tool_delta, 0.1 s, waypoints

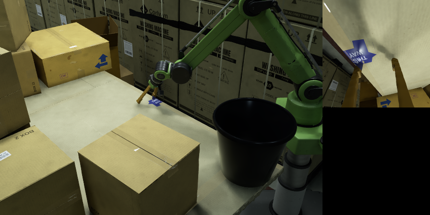R -102 970 1622, -36 86 36, -77 -6 -63, 95. Camera 1912, -1 54 84, 100 2 0

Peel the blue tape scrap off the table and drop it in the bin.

R508492496500501497462
